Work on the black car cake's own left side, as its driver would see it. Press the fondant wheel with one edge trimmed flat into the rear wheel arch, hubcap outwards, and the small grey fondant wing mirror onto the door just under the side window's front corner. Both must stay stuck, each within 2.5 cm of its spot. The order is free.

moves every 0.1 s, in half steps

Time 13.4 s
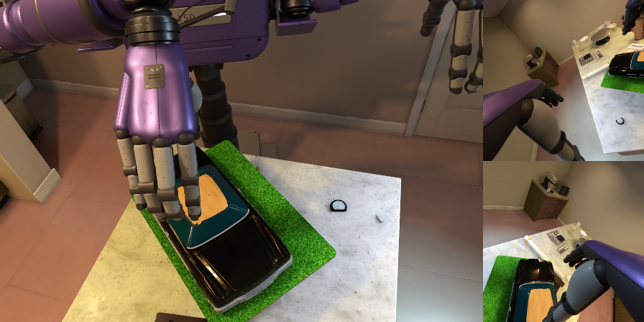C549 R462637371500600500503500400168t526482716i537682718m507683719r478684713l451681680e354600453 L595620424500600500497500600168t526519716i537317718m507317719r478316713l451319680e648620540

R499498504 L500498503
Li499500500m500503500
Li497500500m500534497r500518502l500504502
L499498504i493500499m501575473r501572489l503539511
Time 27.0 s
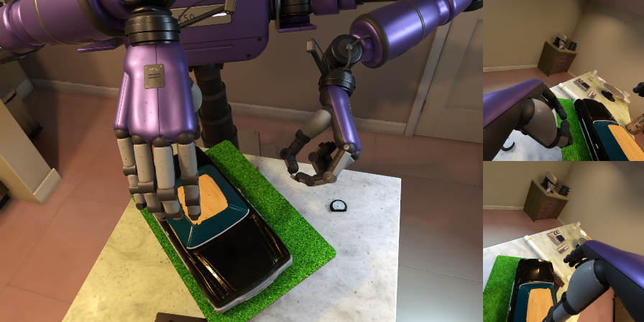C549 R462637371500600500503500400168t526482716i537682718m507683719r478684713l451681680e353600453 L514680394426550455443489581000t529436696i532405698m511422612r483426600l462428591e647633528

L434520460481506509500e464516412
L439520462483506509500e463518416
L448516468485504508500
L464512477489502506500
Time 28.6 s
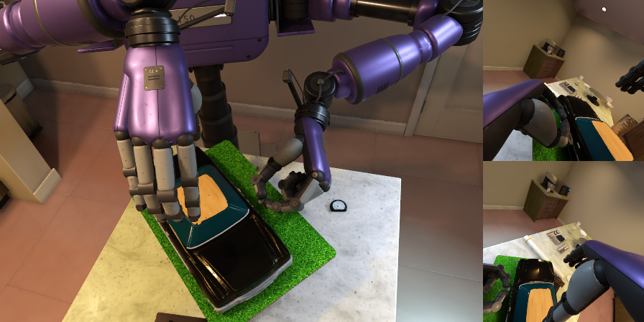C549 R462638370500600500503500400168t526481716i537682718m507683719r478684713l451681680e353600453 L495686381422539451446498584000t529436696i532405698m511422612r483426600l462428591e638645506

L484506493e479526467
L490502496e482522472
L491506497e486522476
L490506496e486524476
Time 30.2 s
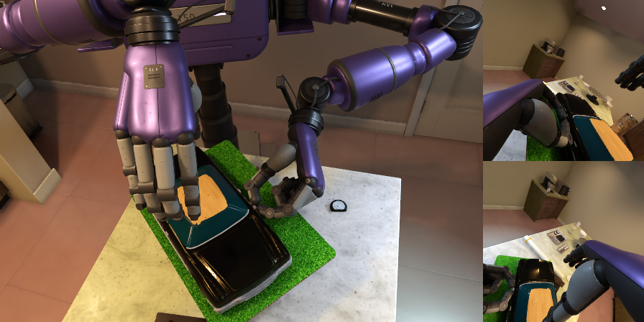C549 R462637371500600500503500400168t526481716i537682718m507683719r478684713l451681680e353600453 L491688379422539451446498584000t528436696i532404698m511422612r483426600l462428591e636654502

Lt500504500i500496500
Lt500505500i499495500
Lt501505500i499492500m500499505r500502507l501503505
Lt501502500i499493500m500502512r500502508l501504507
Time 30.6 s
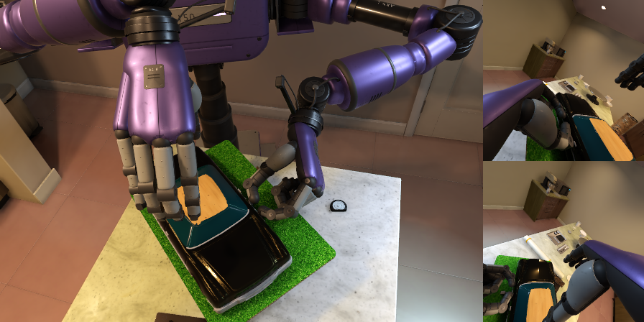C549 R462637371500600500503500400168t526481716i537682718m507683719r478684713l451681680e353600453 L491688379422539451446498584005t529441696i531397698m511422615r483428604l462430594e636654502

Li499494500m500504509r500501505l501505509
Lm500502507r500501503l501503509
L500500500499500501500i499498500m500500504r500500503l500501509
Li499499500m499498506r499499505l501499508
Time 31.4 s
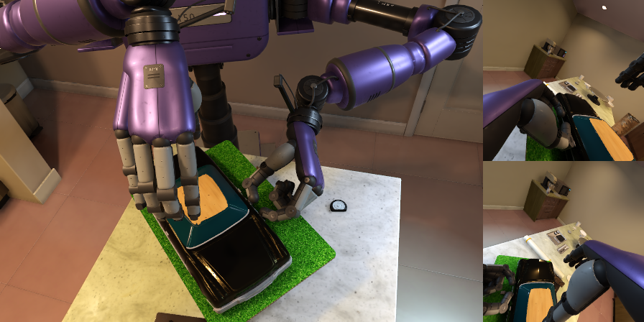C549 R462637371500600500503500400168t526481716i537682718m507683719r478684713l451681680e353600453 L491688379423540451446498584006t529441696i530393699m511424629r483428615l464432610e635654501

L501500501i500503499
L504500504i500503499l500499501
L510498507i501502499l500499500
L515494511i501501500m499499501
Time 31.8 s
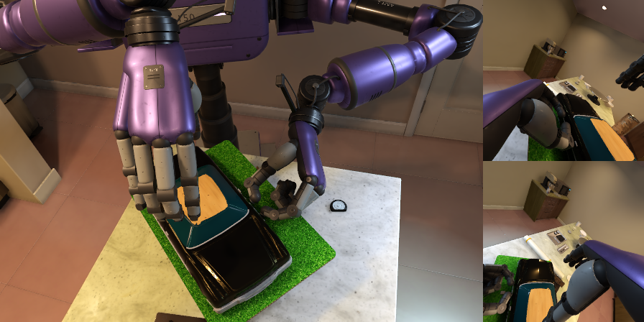C549 R462637370500600500503500400168t526481716i537682718m507683719r478684713l451681680e353600453 L493688380423540451446498584005t529441696i531395698m511424629r483429616l463431610e636654502

L523486516l500500497
L532480524l500501495
L545476534
L552474538l500500497
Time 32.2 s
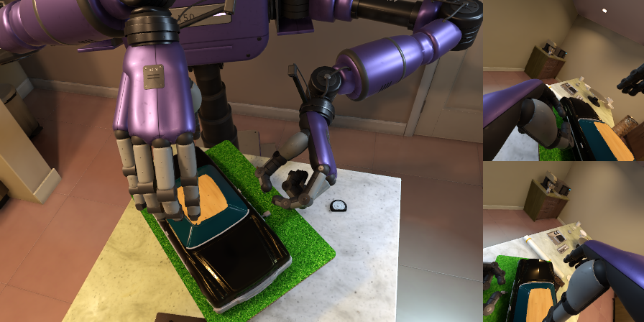C549 R462637370500600500503500400168t526481716i537682718m507683719r478684713l451681680e354600453 L501684385422539451446498584006t529441696i531395698m510424630r483429616l463432606e641653511

L551474536l500500498e524488550
L545476534e521486545
Re515514495 L533482526m499500500
L520492516
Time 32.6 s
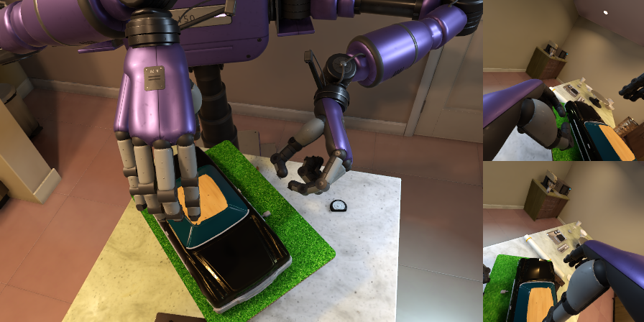C549 R462638371500600500503500400168t526481716i537682718m507683719r478684713l451681680e354601453 L510679391422538450446498584006t529441696i531395698m510424630r483429616l462432604e648651525

L509488505
Li501500500
Lm499500500
hold
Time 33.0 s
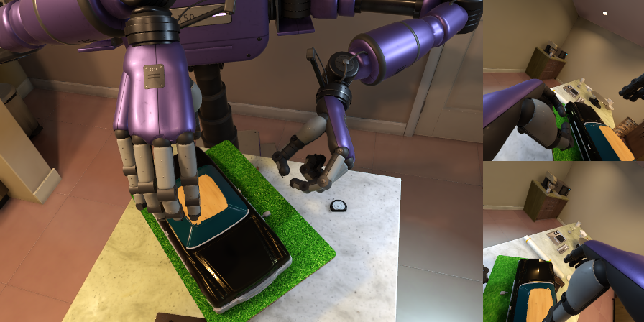C549 R462637370500600500503500400168t526481716i537682718m507683719r478684713l451681680e353600453 L511679392422539451446498584006t529441696i532395698m509424630r483429616l462432604e649650527

Li501500500m499500500
Lm499500500
R494500503500498500500 L500498503501500499500t500503500i500497500
R484506496499496499500 L499500501504500496500
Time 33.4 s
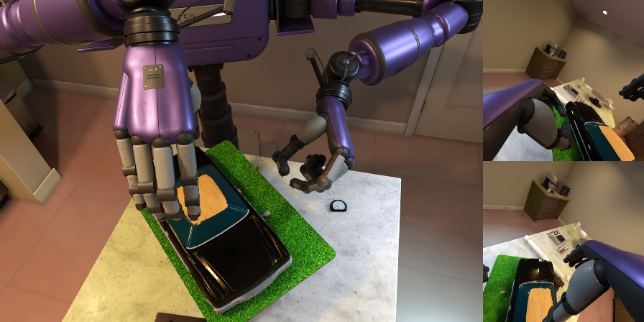C549 R462638370500600500504500400168t526481716i537682718m507683719r478684713l451681680e353600453 L511679392422540451446498584008t529442696i533393698m508424630r483429616l462432604e648650527

R464514491501492496500 L496498499507500490500
R441522484503486494500 L493498496511500483500
R421530476504482493500 L491500495515500478500
R407538471505478491500 L489500495516500474500
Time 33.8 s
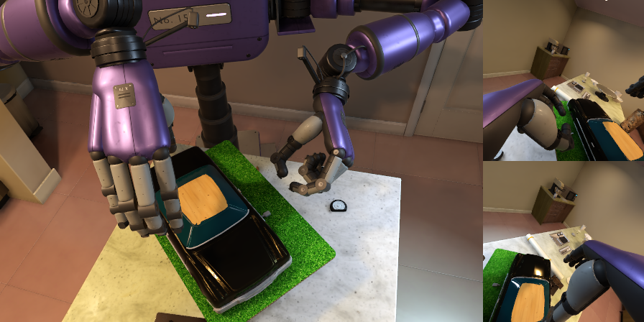C549 R449643366503600500516500401168t526481716i537682718m507683719r478684713l451681680e338606451 L510681391428553455446497584010t529444696i533392698m508424630r483429616l462432604e646645522

R401542471507478490500 L487500493519500471500
R400542469505478489500 L486500495520502470500
R408546472504478490500 L486502495520502470500
R424554479505480491500 L487502493520500470500
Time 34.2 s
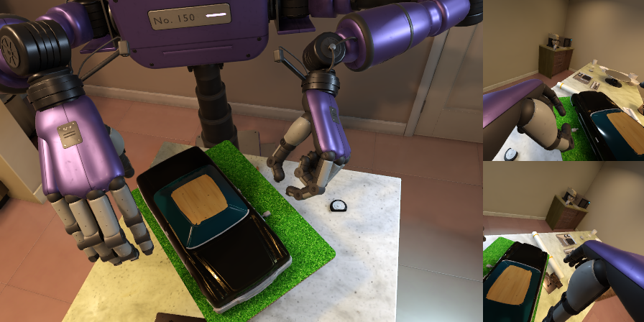C549 R429653359510599504534500406168t526481716i537682718m507683719r478684713l451681680e315620452 L508683390441573465445496584010t529444696i533392698m508424630r483429616l462432604e639634510

R450570486505484494500 L488504492520500470500
R471586492504486496500 L488504492519502471500
R489596500501488496500 L486504492519502471500
R500602506501488496500 L484506493517500470500e424452423
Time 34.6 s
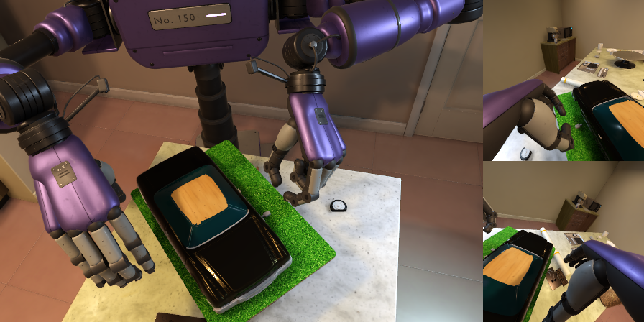C549 R424673358513599507545501411168t526481716i537682718m507683719r478684713l451681680e304635453 L507686388458588478445494583010t529444696i533392698m508424630r483429616l462432604e628624497

R506598508503490497500 L481506491517500470500e415450424
R504592507503492497500 L481508491519500468500
R507578507501494499500 L481510491520500470500
R507564507501496499500 L480512489519500471500
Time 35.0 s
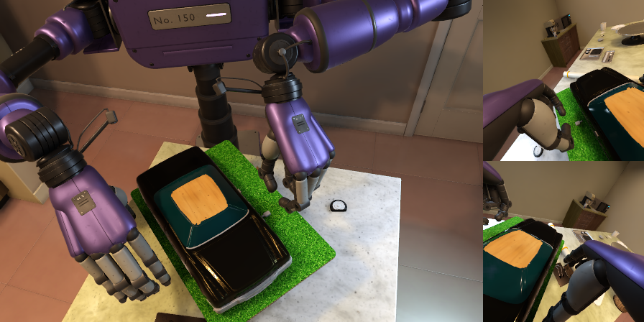C549 R425693359514599510551501414168t526481716i537682718m507683719r478684713l451681680e301647453 L505689387479597493444493583010t529444696i533392698m508424630r483429616l462432604e611613483

R509546508 L481510491515500473500
R506534508 L484510493512500476500
R504524507 L487506496509502481500
R502516504 L491504497507502487500
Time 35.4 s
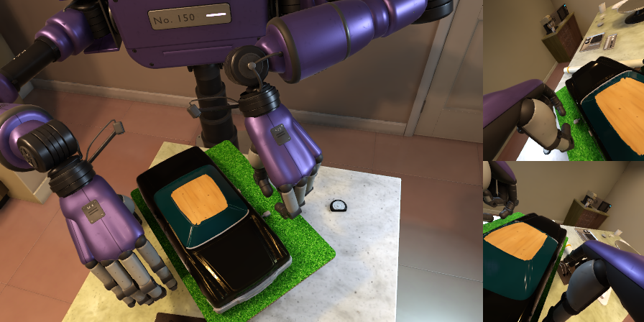C549 R426700360514598510551501414168t526481716i537682718m507683719r478684713l451681680e301651453 L503691386495600504444494582010t529444696i533392698m508424630r483429616l462432604e595607474

R502508504 L496504499501500493500
hold
hold
hold
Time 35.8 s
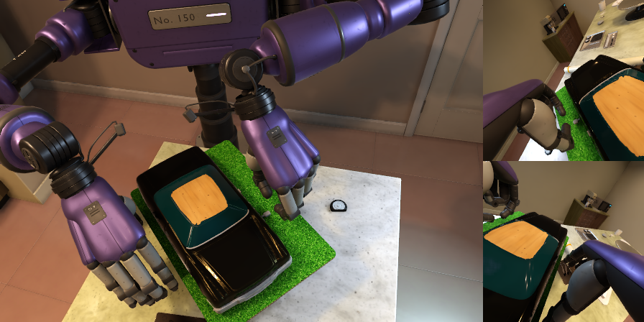C549 R427701360514598510551501414168t526481716i537682718m507683719r478684713l451681680e301652454 L503692385497600504443495582010t529444696i533392698m508424630r483429616l462432604e592607472

L500496503500500500500
hold
hold
L499498504
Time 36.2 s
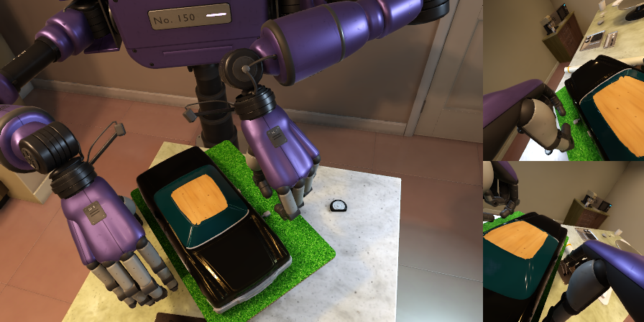C549 R427701360514598510551501414168t526481716i537682718m507683719r478684713l451681680e301652454 L503691385497600504443495582010t529444696i533392698m508424630r483429616l462432604e592607472

hold
R500494506
hold
L499498504
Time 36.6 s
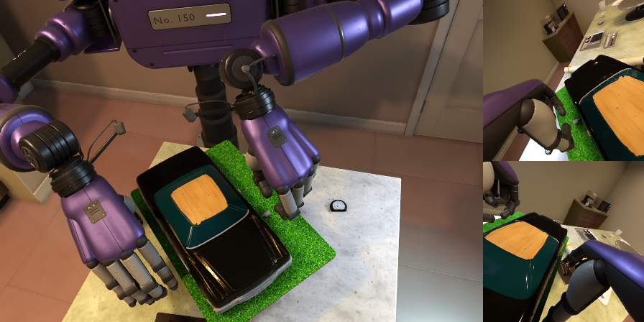C549 R427701360514598510551501414168t526481716i537682718m507683719r478684713l451681680e300652454 L502691385497600504443495582010t529444696i533392698m508424630r483429616l462432604e592607472

hold
hold
L497502500m501500500
R502498504 L496506499e480510484
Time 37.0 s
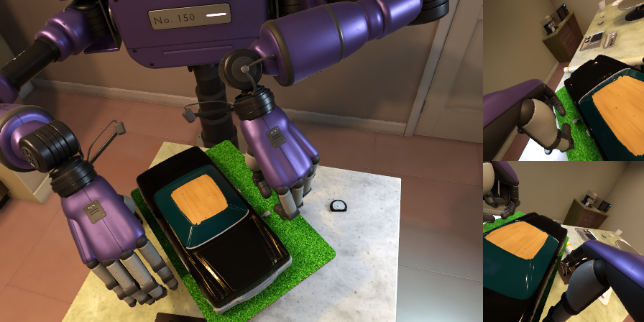C549 R427701360514598510551501414168t526481716i537682718m507683719r478684713l451681680e300652454 L502692385497600504443495582010t529444696i533392698m509424630r483429616l462432604e592607472

R504500504 L490512496
L486516495i499500500
R504500504 L486520495
R504500504 L490522496
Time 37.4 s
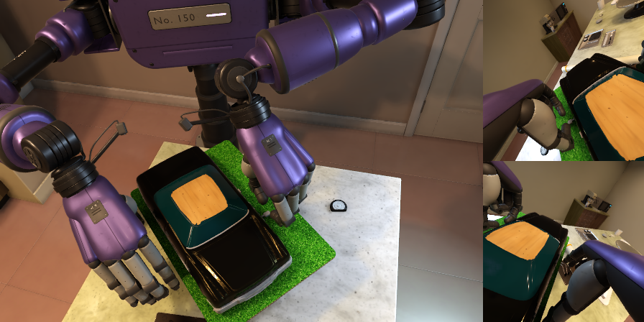C549 R427701360514598510551501414168t526481716i537682718m507683719r478684713l451681680e301652453 L499696384497600505443495582010t529444696i532392698m509424630r483429616l462432604e589608470

R506500505 L494518497
R506498505 L497516500499500501500
R504498507 L500514503
R503498506 L500512503i499501500m501500500
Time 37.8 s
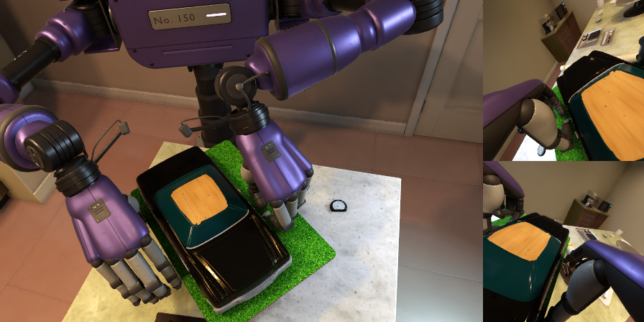C549 R428701361514598510551501414168t526481716i537682718m507683719r478684713l451681680e301652453 L499700383497600504443495582010t529444696i532392698m509424630r483429616l462432604e589610468

L500508503
R503498503 L499504504i498500500
L499504504i498500500m501500500
hold
R500498503
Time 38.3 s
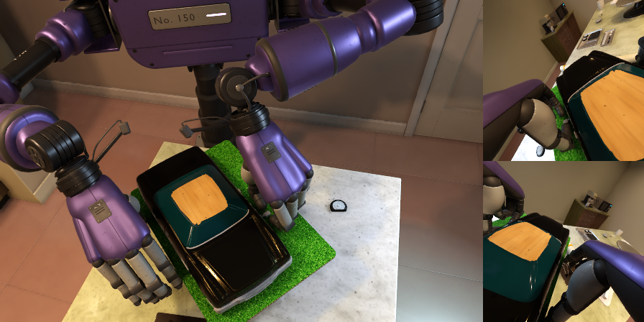C549 R429702361514598510551501414168t526481716i537682718m507683719r478684713l451681680e302652453 L499701383497600504443495582010t529444696i530393697m511424629r483429616l462432604e589611468

Lm499500501
hold
L500498506
L502492507t500496500i501503501
Lt500495500i501504501m499499500
Rt501500500 Li502505500
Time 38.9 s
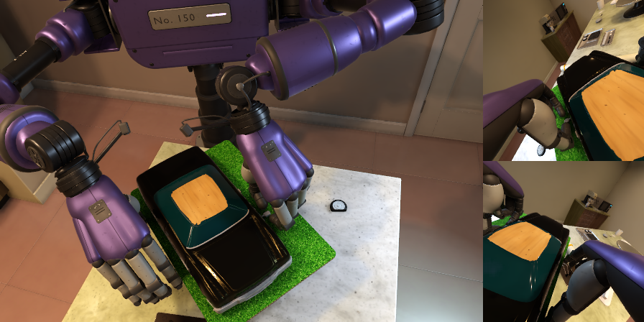C549 R429702361514598510551501414168t526481716i537682718m507683719r478684713l451681680e301652453 L499700383497600504443495582006t529441696i531394699m510424630r483429616l462432604e589611469

Lt500497500i501506500
Lt500498500i501506500
Lt500498500i501506500
Lt500497499i501506499
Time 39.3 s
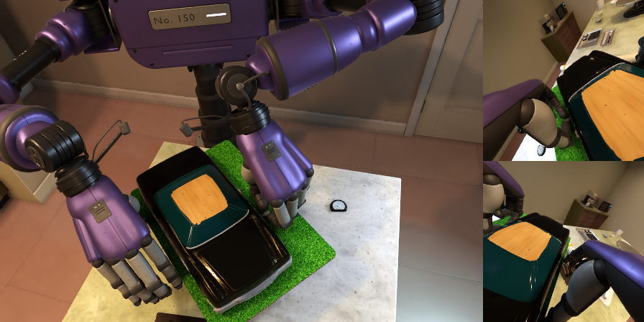C549 R429702361514598510551501414168t526481716i537682718m507683719r478684713l451681680e301652453 L499700383497600504443495582000t529438696i533400699m510424630r483429616l462432604e589611469

Lt500496499i501506499m499500500
Lt500496500i501505500
Lt500497500i500505500
Lt500500499i499501499
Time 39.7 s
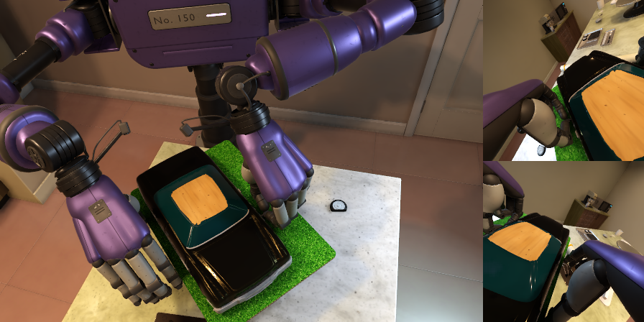C549 R429702361514598510551501414168t526481716i537682718m507683719r478684713l451681680e301652453 L499700383497600504443495582000t529435696i534405699m509424630r483429616l462432604e589610469

Lt501498498i500503497m501500496r500500496l501499497
Lt501497498i500503497m501501494r500500495l501499495
Lt501495499r500500495
Lm501500494r500500495l501499496
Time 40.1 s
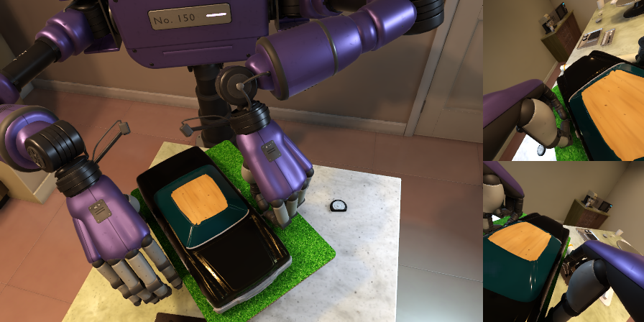C549 R429702361514598510551501414168t526481716i537682718m507683719r478684713l451681680e301652453 L499700383497600504443495582000t529436696i533405698m510425624r483429611l463431600e589610469

Li500504499m501500494r500499495l501499496
Li499504499m501500495r500499495l501499496
Lm501500495r499499495l500499496
Lt501496498m501499495r499499495l500499496
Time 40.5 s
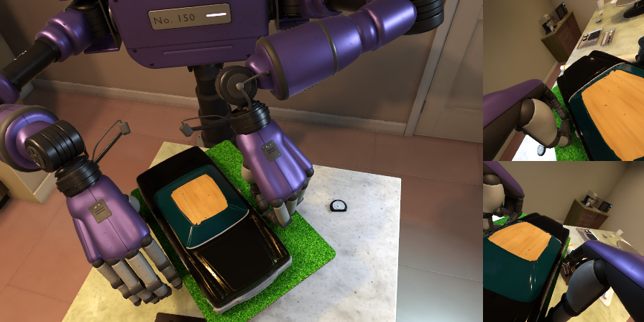C549 R429702361514598510551501414168t526481716i537682718m507683719r478684713l451681680e301652453 L499700383497600504443495582000t529436696i532405699m511425618r483429605l463429595e589610469

Rt501501500 L500496503
L500494503m500498497r500498497l500499498e488504492
L500490503
L499484504
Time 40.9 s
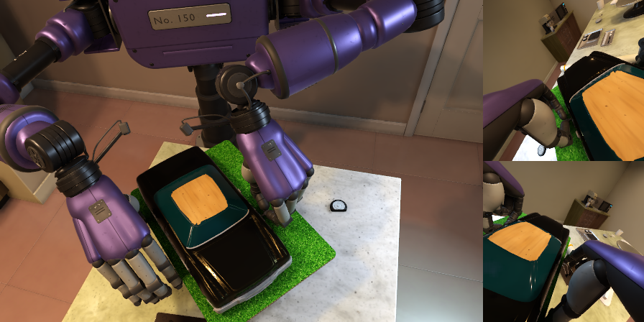C549 R429702361514598510551501414168t527482716i537682718m507683719r478684713l451681680e301652453 L499699383497600504443495582000t529436696i531405699m512422613r483427601l462428592e589609469

Rt501502500 L503480506499500504500
L507476507495500509500
Rt501502500 L510474510488500516500
Rt500502501 L513470512482500525500
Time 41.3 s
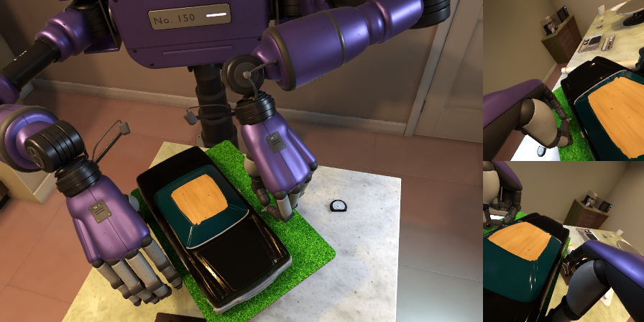C549 R429702361514598510551501414168t527483716i537682718m507683719r478684713l451681680e301652453 L500695384491600499443495582000t529436696i531405699m512422613r483427601l462428592e595609473

Rt501504501 L515470514480500533500
L519472515479500538500e591548552
L517476514477500539500e590554556
L515480511476500538500e583562555
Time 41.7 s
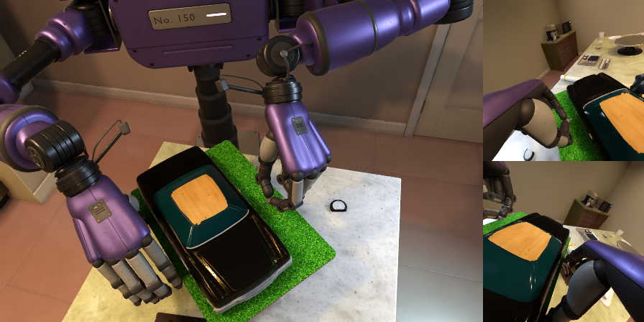C549 R429702361514598510552501414168t527486717i537682718m507683719r478684713l451681680e301652453 L501688385466592482445496583000t529436696i531405699m512422613r483427601l462428592e616617486

L510486510476500538500e574570553
Rt501502501 L507492507476500540500e567578551
L504496504476500540500e555578546
Rt500501500 L502498504474500539500
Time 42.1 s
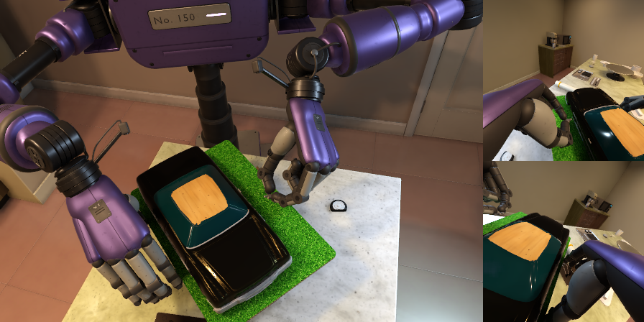C549 R429701361514598510551501414168t527487717i537682718m507683719r478684713l451681680e301652453 L501685385442574466446497584000t529436696i531405699m512422613r483427601l462428592e632631499

Rt501500500 L497500503476500538500t500496498i501505497r499499499
L493508499477500536500
Rt501500500 L489512495480500533500
Rt501500500 L486516495483500527500
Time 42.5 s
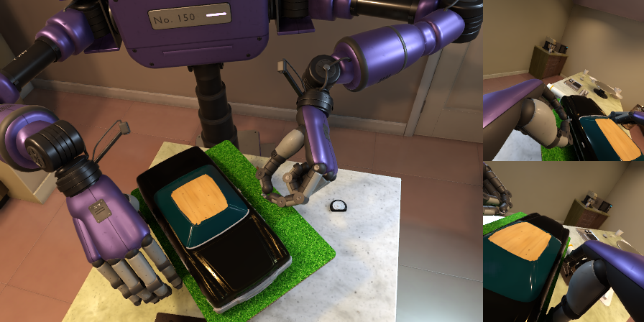C549 R429702361514598510551501414168t527487717i537682718m507683719r478684713l451681680e301652453 L499684383426551455447498585000t528436696i532405698m512422613r482426600l462428592e639646507

L486516495487500520500
L487512496492498514500
L493508499496498510500
Le492504485
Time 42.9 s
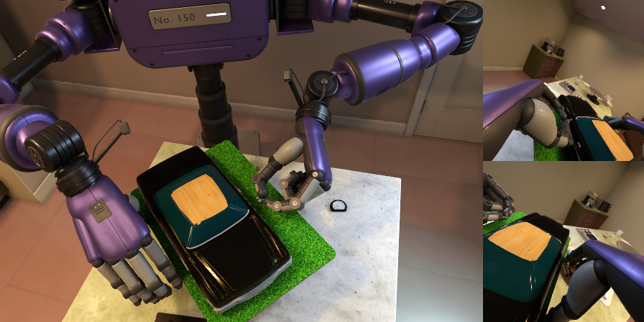C549 R429702361514598510551501414168t527487717i537682718m507683719r478684713l451681680e301652453 L496686382421539452447498585000t528436696i532405698m512422613r482426600l462428592e639655508

hold
hold
hold
hold
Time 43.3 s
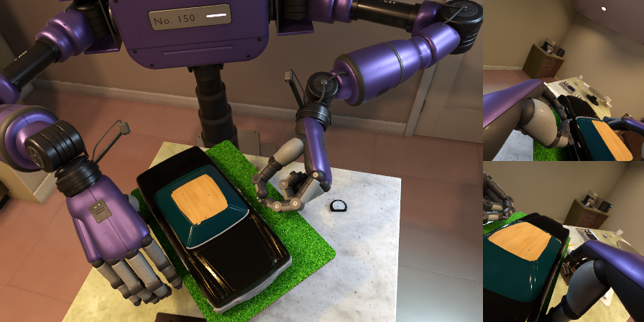C549 R429702361514598510551501414168t527487717i537682718m507683719r478684713l451681680e302652453 L496686382421539452447498585000t528436696i532405698m512422613r482426600l462428592e639654508

hold
L501500499
hold
hold
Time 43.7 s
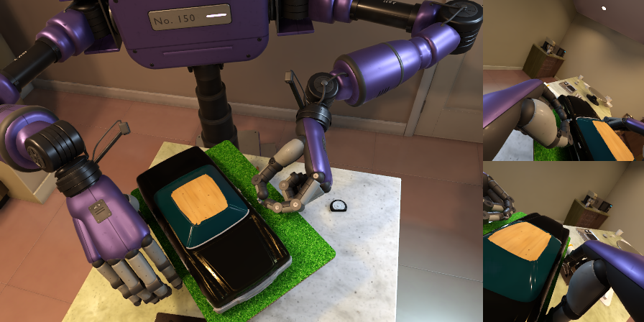C549 R429702361514598510551501414168t527487717i537682718m507683719r478684713l451681680e301653453 L496686381421539452447498585000t528436696i532405698m512422613r482426600l462428592e639654507

hold
Rt502500500
hold
hold
Rt501501500
hold
hold
Rt501502501
Rt501503501
hold
Rt501500500
hold
Rt501500500
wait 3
Rt502500500
hold
hold
Rt502501501
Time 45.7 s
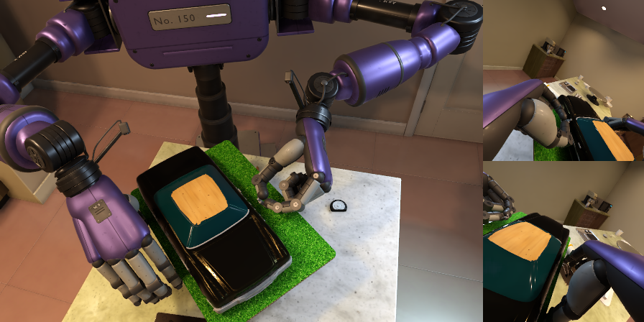C549 R429702361514598510551501414168t527488717i537682718m507683719r478684713l451681680e301653453 L496686381421539452447498585000t528436696i532405698m512422613r482426600l462428592e639654507

hold
Rt501500500
Rt501499499
hold
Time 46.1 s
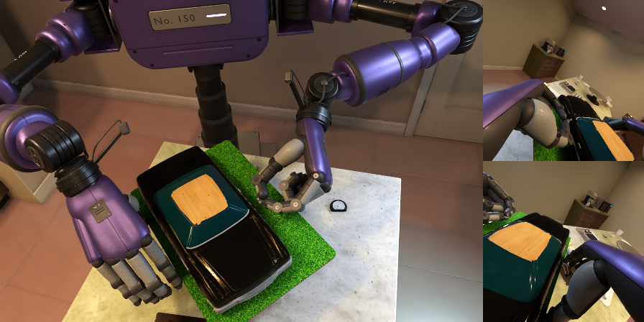C549 R429702361514598510551501414168t527488717i537682718m507683719r478684713l451681680e301653453 L496686381421539452447498585000t528436696i532405698m512422613r482426600l462428592e639654507

hold
Rt501502501
Rt501500500
Rt501499500
Rt501501501
Rt501499500
Rt501501500
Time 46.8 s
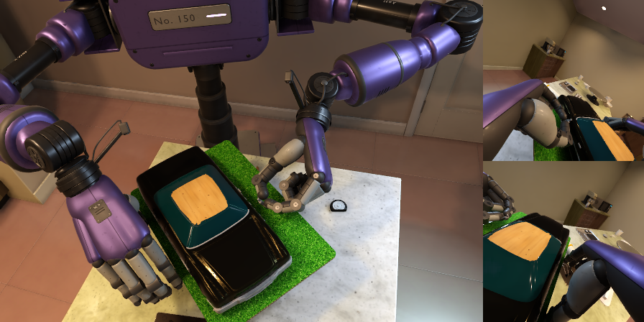C549 R429702361514598510551501414168t527488717i537682718m507683719r478684713l451681680e301653453 L496686381421539452447498585000t528436696i532405698m512422613r482426600l462428592e639654507

Rt501499499
hold
Rt502501501
Rt501500500
Rt501499500
Rt501500500
Rt502502501
Rt502501501
Rt501500500
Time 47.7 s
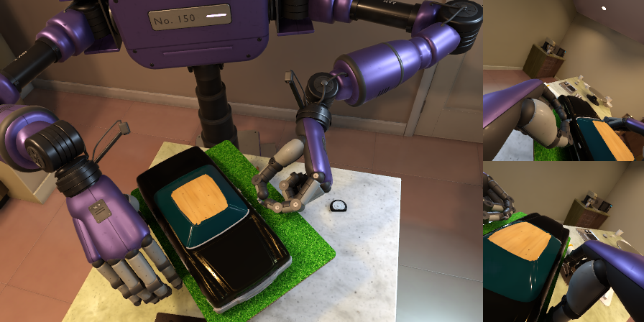C549 R429702361514598510551501414168t527488717i537682718m507683719r478684713l451681680e301653453 L496686381421539452447498585000t528436696i532405698m512422613r482426600l462428592e639654507

Rt501498499
hold
Rt501499500
Rt501502501
hold
Rt501500500
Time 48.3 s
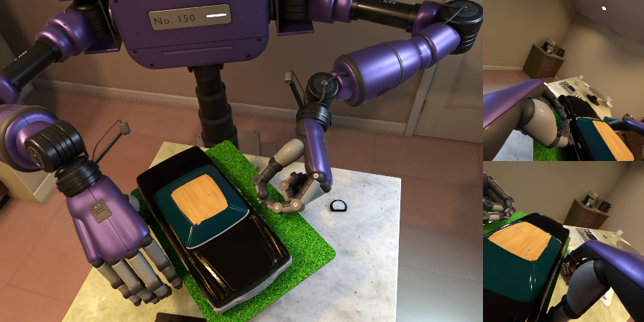C549 R429702361514598510551501414168t527488717i537682718m507683719r478684713l451681680e301653453 L496686381421539452447498585000t528436696i532405698m512422613r482426600l462428592e639654507

Rt501498499
hold
Rt501499500
Rt501502501
hold
Rt501500500
Rt501498499
hold
Rt501500500
Rt502502501
hold
Rt501501500
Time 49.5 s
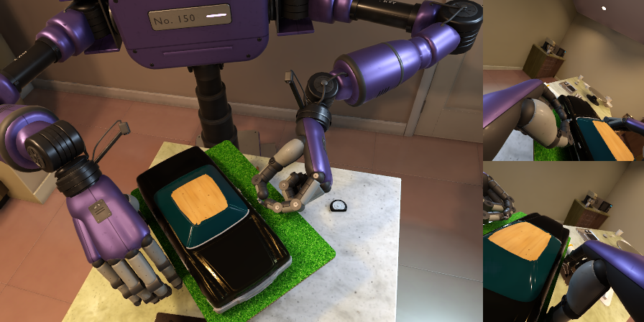C549 R429702361514598510551501414168t527488717i537682718m507683719r478684713l451681680e301653453 L496686381421539452447498585000t528436696i532405698m512422613r482426600l462428592e639654507

Rt501499499
hold
Rt501502501
Rt502504502
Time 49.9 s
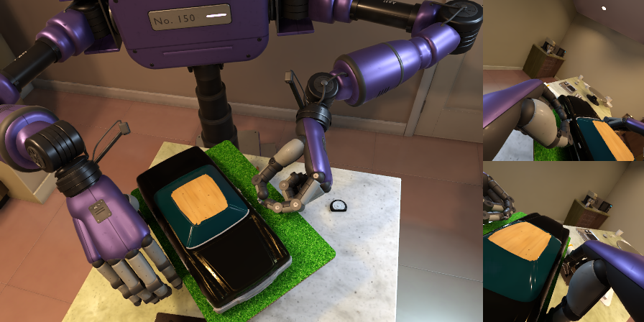C549 R429702361514598510551501414168t527488717i537682718m507683719r478684713l451681680e301653453 L496686381421539452447498585000t528436696i532405698m512422613r482426600l462428592e639654507

hold
Rt501500500
Rt501497498
hold
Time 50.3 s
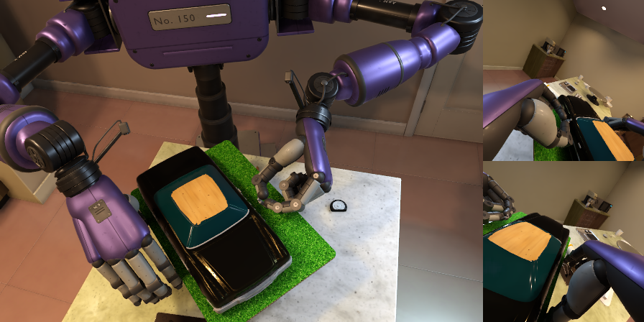C549 R429702361514598510551501414168t527489717i537682718m507683719r478684713l451681680e301653453 L496686381421539452447498585000t528436696i532405698m512422613r482426600l462428592e639654507

Rt501499500
Rt501499500
Rt501499500
hold
hold
Rt502499500
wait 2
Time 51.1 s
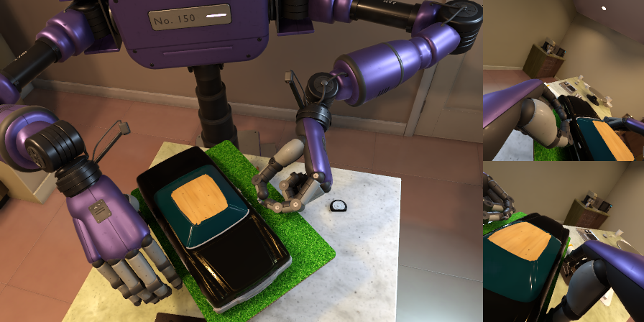C549 R429702361514598510551501414168t528488717i537682718m507683719r478684713l451681680e301653453 L496686381421539452447498585000t528436696i532405698m512422613r482426600l462428592e639654507

hold
R500498503500500500500 L497498500
Rt502499500 L494498500
R500498503500498500500 L490500499
Rt502500500 L487500496
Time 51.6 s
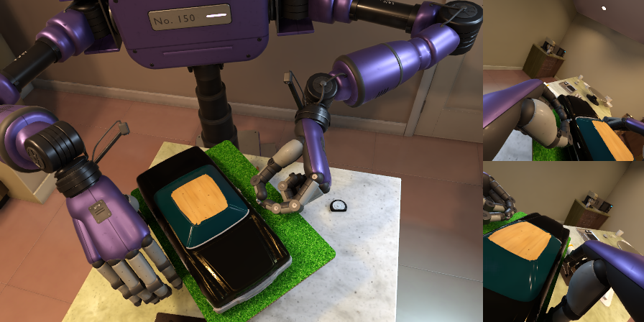C549 R429702361514598510552501415168t528488717i537682718m507683719r478684713l451681680e302653453 L495686381421539452447497585000t528436696i532405698m512422613r482426600l462428592e639654506

L486502495
Rt502502501 L486502495
R500498503500500500500t502499500 L490502496
L491500497
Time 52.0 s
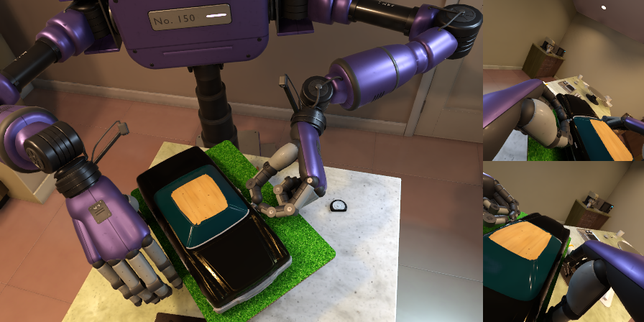C549 R429702361514598510553501415168t529488717i537682718m507683719r478684713l451681680e302653453 L492687379421539452447497585000t528436696i532405698m512422613r482426600l462428592e637655503

Rt501498499 L493500499
Rt501501500 L493500499
Rt501502501
Rt501503501 L496500502
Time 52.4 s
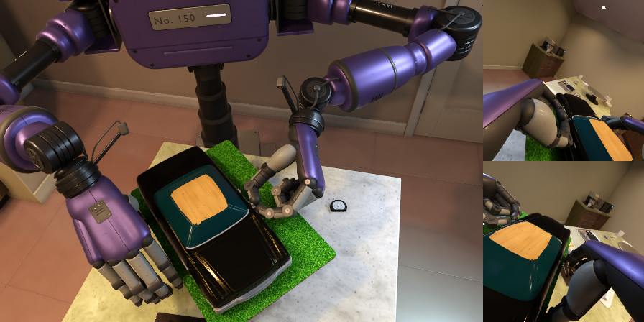C549 R429702361514598510553501415168t529488717i537682718m507683719r478684713l451681680e302653453 L491688378421539452447498585000t528436695i532405698m512422613r482426600l462428592e636655502

hold
Rt502501500 L497502500
Rt501497499
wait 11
Rt502499500
hold
hold
hold
